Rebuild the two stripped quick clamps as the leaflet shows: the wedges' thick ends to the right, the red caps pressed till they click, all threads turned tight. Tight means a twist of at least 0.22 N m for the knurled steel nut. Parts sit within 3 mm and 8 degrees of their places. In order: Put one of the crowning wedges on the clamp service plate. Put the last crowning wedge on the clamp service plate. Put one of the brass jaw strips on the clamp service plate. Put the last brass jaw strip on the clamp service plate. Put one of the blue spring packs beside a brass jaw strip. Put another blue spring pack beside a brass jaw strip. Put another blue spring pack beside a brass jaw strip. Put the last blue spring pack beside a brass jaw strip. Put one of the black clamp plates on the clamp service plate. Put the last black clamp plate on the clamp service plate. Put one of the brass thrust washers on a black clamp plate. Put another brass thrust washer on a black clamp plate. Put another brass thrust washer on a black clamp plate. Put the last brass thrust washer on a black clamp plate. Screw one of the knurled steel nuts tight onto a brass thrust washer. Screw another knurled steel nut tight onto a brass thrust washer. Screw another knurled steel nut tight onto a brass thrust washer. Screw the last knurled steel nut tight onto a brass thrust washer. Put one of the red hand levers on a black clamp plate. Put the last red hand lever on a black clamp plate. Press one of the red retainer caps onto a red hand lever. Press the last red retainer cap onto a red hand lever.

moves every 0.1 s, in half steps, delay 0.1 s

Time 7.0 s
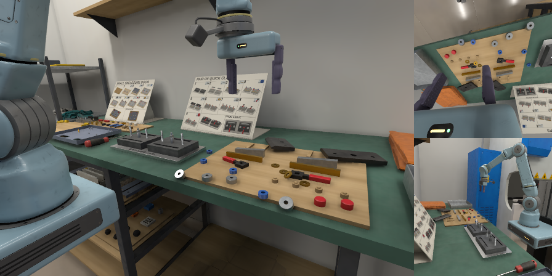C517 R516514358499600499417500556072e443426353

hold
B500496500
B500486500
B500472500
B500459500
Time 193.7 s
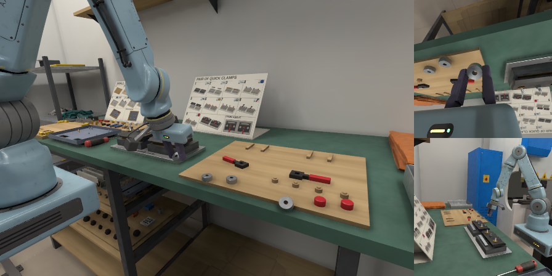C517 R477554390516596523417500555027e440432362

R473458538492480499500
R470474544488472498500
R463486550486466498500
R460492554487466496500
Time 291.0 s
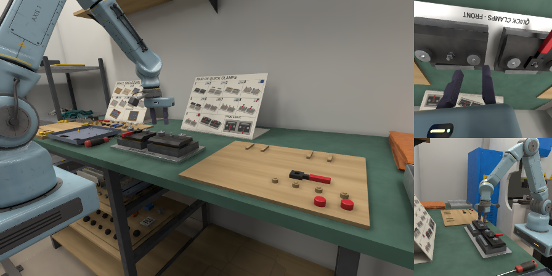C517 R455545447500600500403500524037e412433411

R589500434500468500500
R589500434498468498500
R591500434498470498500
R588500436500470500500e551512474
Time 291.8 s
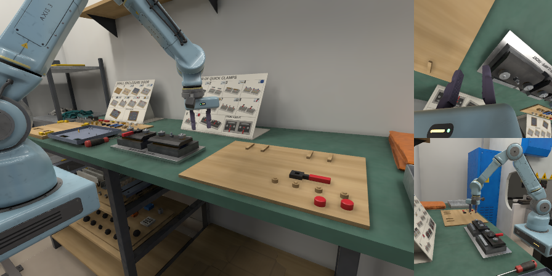C517 R493545418500600500403500477037e437437398

R586500436500470500500
R586500436500470500500
R588500436500470498500
R589500434500468498500
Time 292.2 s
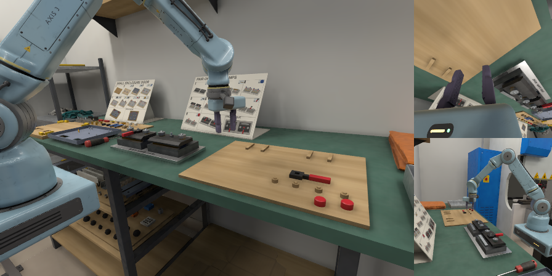C517 R512545404500600500410500456037e449442390

R589500434500468500500
R589500434500470500500
R588500436500470498500
R589500434500468498500
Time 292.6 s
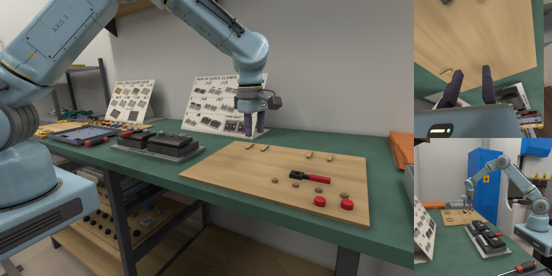C517 R532545390500600500423500436037e461450380

R586502436498468500500e552558466
R584514439498468500500e554568469
R577530444500470500500e554576469
R554558461500482500500
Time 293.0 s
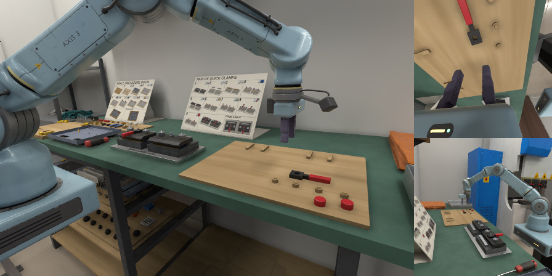C517 R550547376500600500441500420037e473463372

R528578478500494498500
R511570494500498498500
R502550498
R500526502
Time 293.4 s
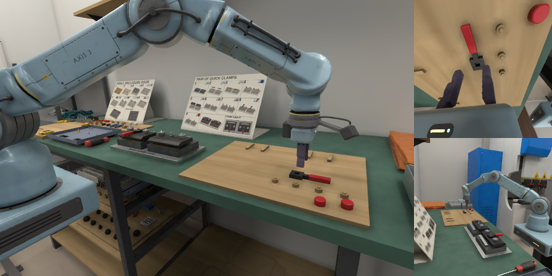C517 R556561372500600500445500416037e481476369

hold
R500500500
hold
hold
R493504503500502500500
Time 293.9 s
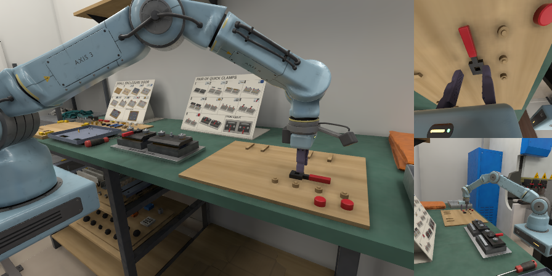C517 R556563372500600500445500416037e482478369

R487510506
R487516506500502500500
R491520503
R498522502
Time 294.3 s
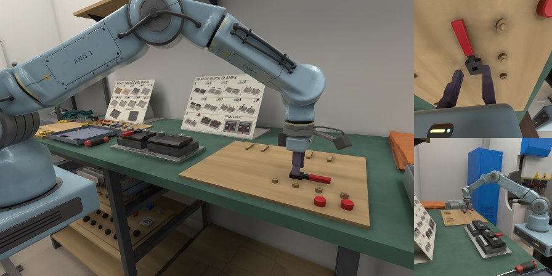C517 R554566373500600500444500417037e481477369

R500518500
R500510500
R502504502
hold
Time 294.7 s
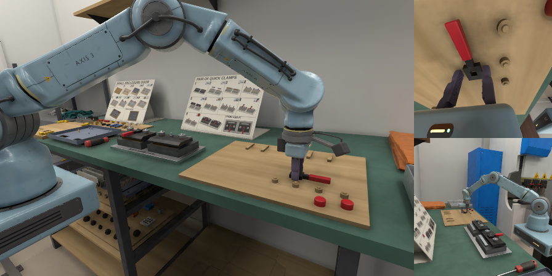C517 R554569373500600500444500417037e482478369

hold
R500500498500500500485
hold
R500500500
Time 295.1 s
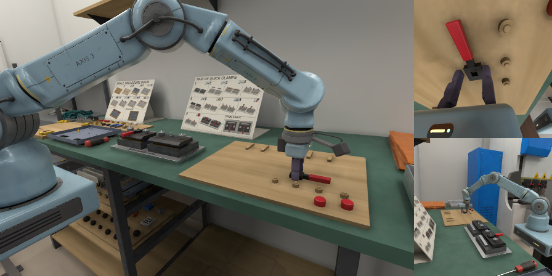C517 R554569373500600500444500417033e482479369

hold
hold
R500500500500500500492
hold
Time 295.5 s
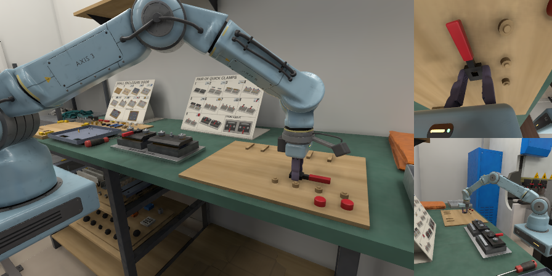C517 R554569373500600500444500417027e482479369

hold
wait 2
R500480500
R498458500
R495428503
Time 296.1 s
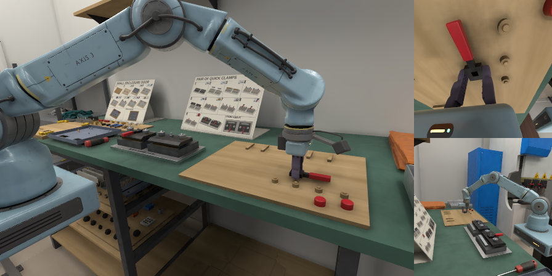C517 R554566373500600500444500417027e482478369

R490412508500502500500
R477418518500508500500
R463436528500516502500
R449458538500528502500
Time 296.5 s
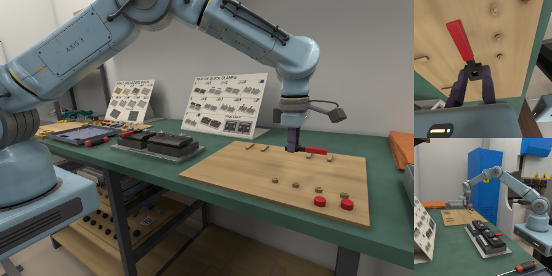C517 R550550376500600500441500419027e476468370

R439478546500536500500
R430490555500538500500
R427496558500538500500
R425498558500538500500
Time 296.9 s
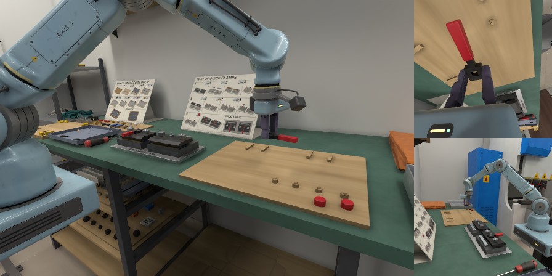C517 R536545386500600500422500437027e467455377

R423496560500538500500e449460548
R423496560500538500500
R423498560500538500500
R425498556500538502500
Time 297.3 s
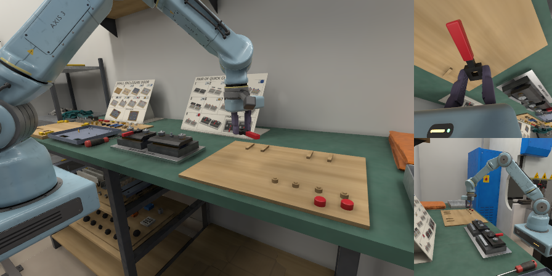C517 R520545399501600500407500462027e456446386

R423498560500540502500
R422498562500538500500
R423498558500538500500
R423498560500538500500
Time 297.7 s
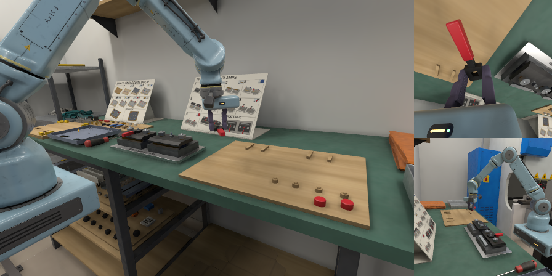C517 R503545412500600500400500491027e445440394

R423498560500538500500
R425498558500538502500
R425498558500538502500
R425498560500538500500e443490539
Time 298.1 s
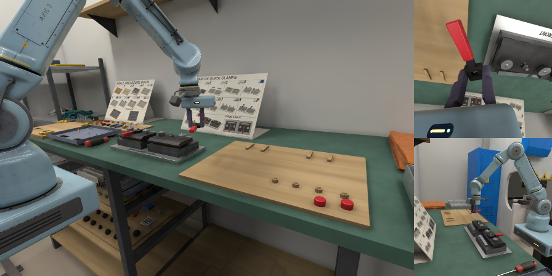C517 R486544425500600500402500520027e433436402

R423498560500538500500
R425500558500538502500
R432500553500536502500
R448506540500526500500
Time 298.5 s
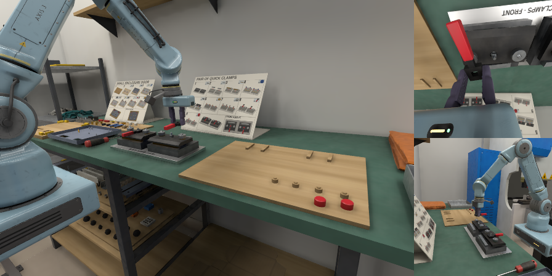C517 R470544438500600499412500547027e421434409

R468512523500514500500
R486510512
hold
hold
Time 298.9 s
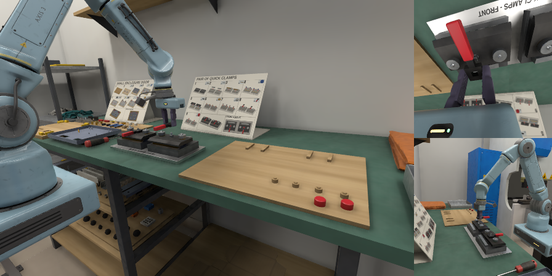C517 R464546442500600499417500556027e417435413

hold
R502512498
R503526496498502500500
R503532496
R503530496
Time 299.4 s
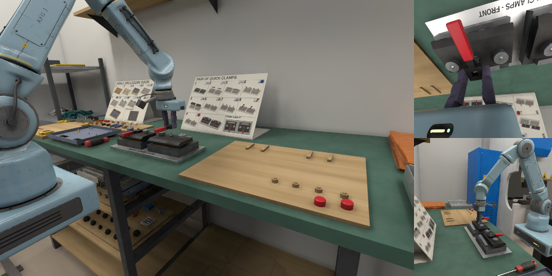C517 R465548442500600499417501556027e418436414

R502524498
R500518500
R500516500
R500516498
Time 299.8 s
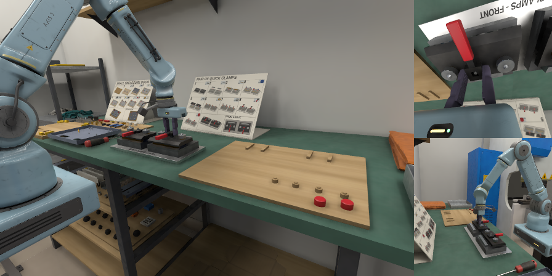C517 R465554442500600499417501556027e421439417

hold
hold
hold
R500502500500500500510
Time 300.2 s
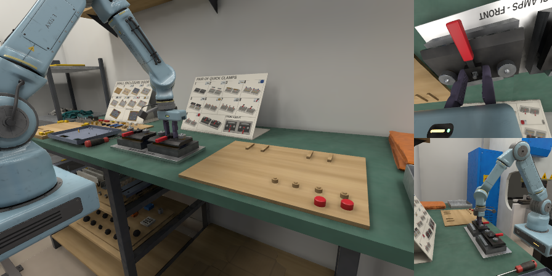C517 R465556442500600499417501556027e422439418

R500500500500500500506
hold
R502500498
hold
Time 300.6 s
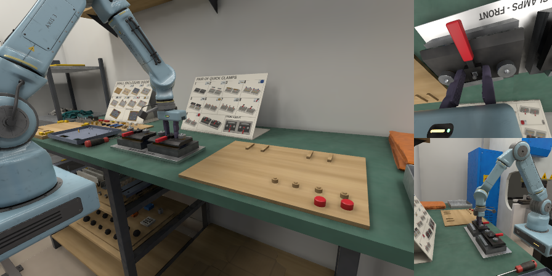C517 R465556442500600499417500556033e422440418

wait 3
R500484500
R502468498500500498497
R515450484
R532446465
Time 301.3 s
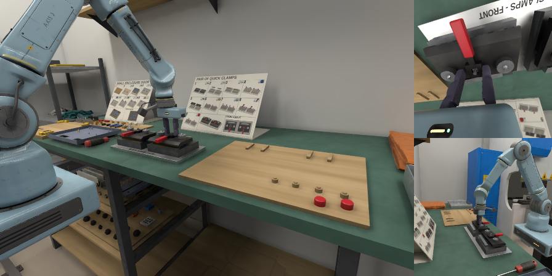C517 R465553441500600499417501556030e420438416

R553464442
R567486428
R576498422
R577500418
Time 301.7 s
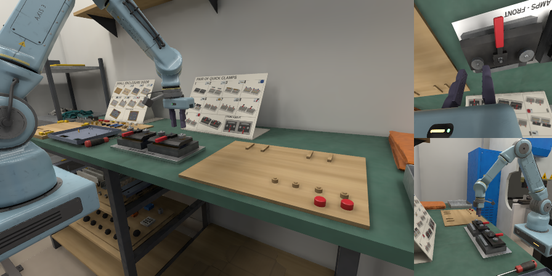C517 R475545431501600499417501556030e423434408

R577500418
R574500422500498500500e547514476
R577500420
R577500420
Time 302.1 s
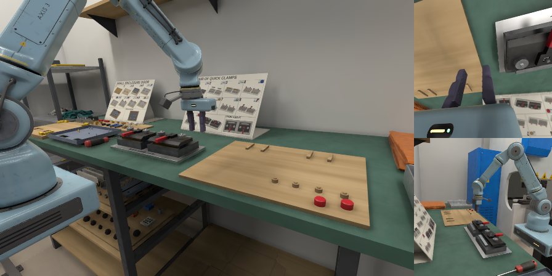C517 R492545413500600499417500556030e434437401

R574500422
R575500420
R575500420
R575500420
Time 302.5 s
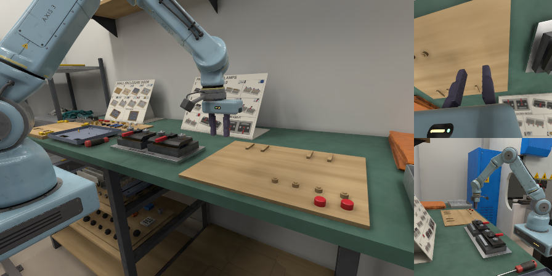C517 R508545396500600499417500555030e446441394

R574500422
R574500422
R576500422500498498500
R577500420
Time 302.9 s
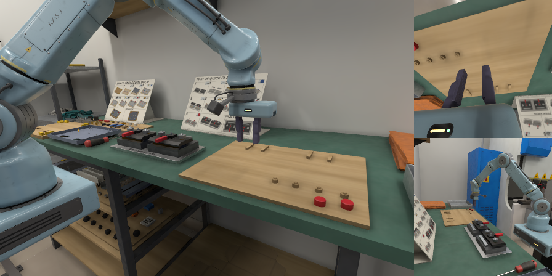C517 R524545378500600499417500555030e457448386

R577500420
R575502420
R574510422500500500500e554564457
R567526428
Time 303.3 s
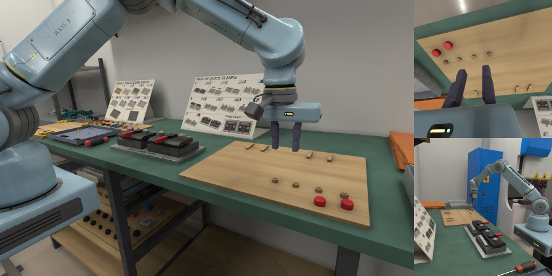C517 R541545361500600500416500555030e469458375

R550554448
R530574467
R515570486
R504550499
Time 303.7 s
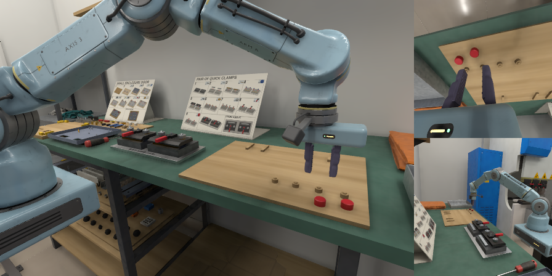C517 R552556349500600500416500555030e479472368

R500524500
R498510500
hold
hold
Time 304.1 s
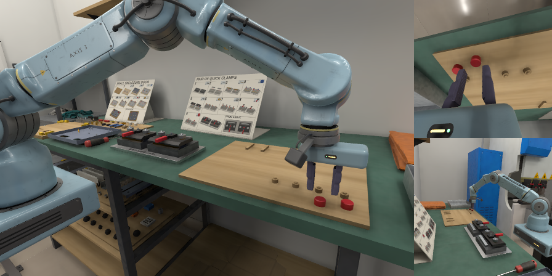C517 R552562348500600500416500555030e481476367

R502506498
R501514496
R501520496
R500520498
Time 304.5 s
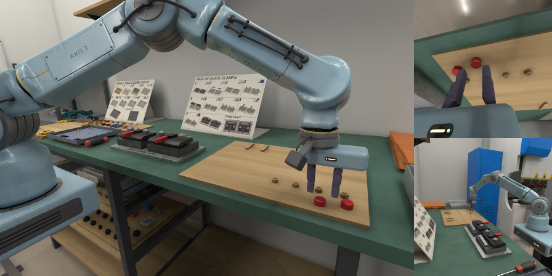C517 R552564348500600500416500555030e481477367

R500520500
R500518500
R502510500
R502504498
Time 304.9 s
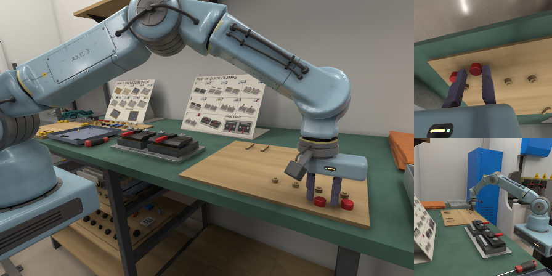C517 R552568348500600500416500555030e482479367

hold
hold
R500498500500500500483
hold
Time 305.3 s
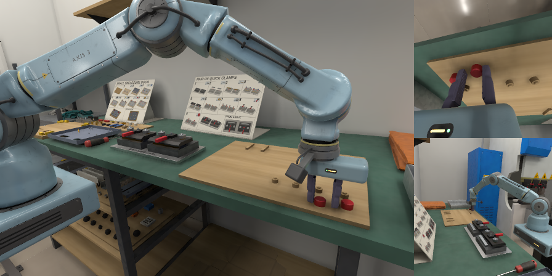C517 R553569347500600500416500555030e483480366

R500500500
hold
hold
hold
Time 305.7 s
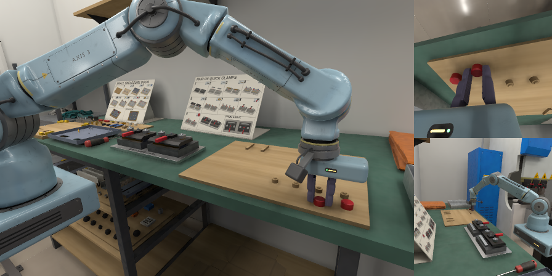C517 R553569347500600500416500555019e482480366

R500500500500500500490
hold
hold
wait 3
R500482500
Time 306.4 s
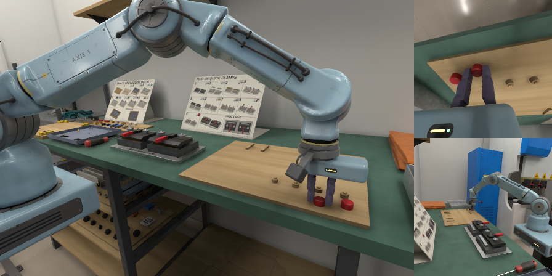C517 R553569347500600500416500555019e482480367

R500462502
R497434504
R492416509
R474416524
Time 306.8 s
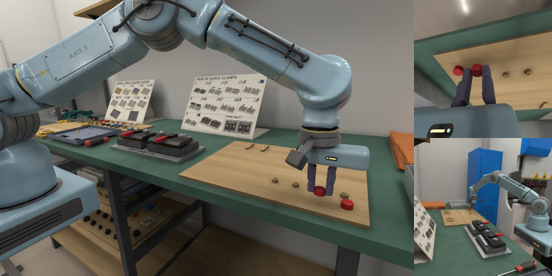C517 R553561348500600500416500555019e480475367

R454430543
R437454558
R427478569e446434552
R425494572e448444552
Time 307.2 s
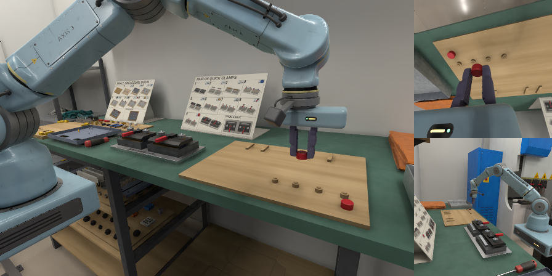C517 R544545356501600500416501555019e471460373

R422498576e447448548
R422498574
R422500574
R422500574
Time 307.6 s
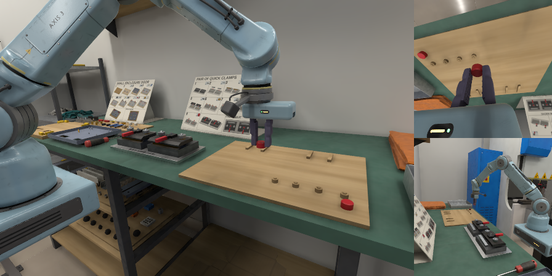C517 R527545372501600500416501555019e459448383

R425498572
R424500574
R422500574
R422498574
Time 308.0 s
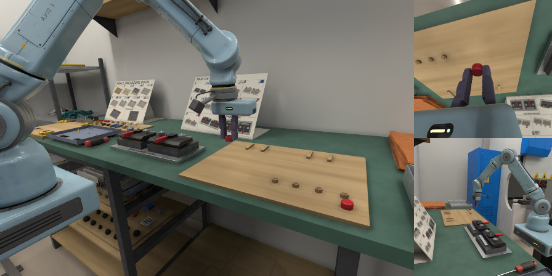C517 R510544388501600500416501555019e447441390

R422498574
R424500574
R422500574
R422498574
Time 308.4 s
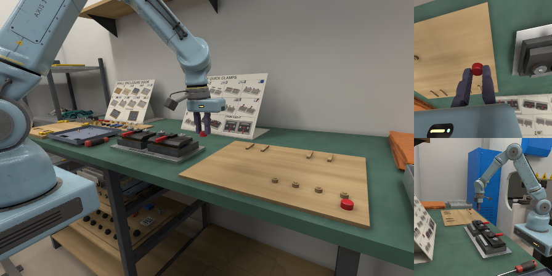C517 R493544404501600499416501555019e435435396

R425498572e446488529
R424500574
R422498576
R420498573
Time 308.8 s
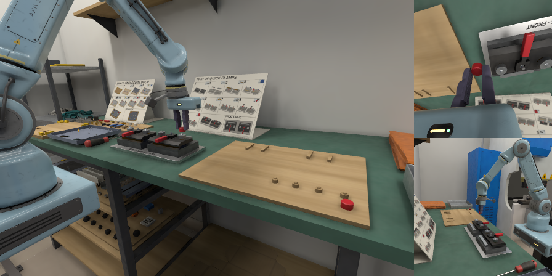C517 R477544420501600499416501555019e424432402

R420500573
R422500576
R425498572
R422498574
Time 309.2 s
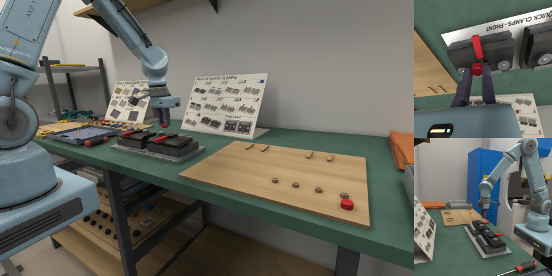C517 R460544437501600499416501555019e414431407

R422498574
R422498576500502502500
R422500574
R427500569e456510531
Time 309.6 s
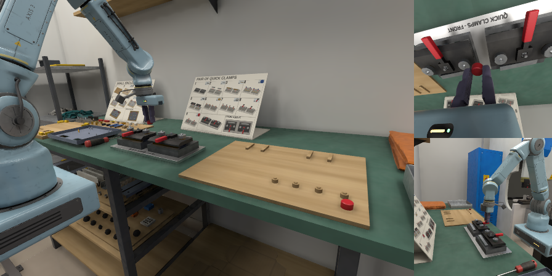C517 R443543453501600499417501555019e404432413

R432502563
R449506548
R469514529
R488510512
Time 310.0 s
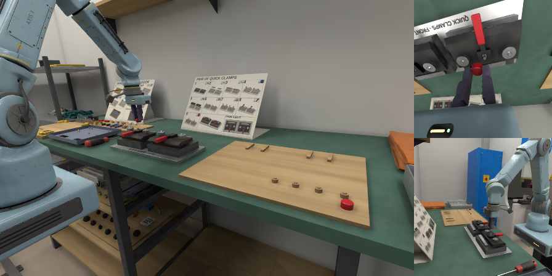C517 R429544466501600499417501555019e396434419

hold
hold
R500508498
R500516498
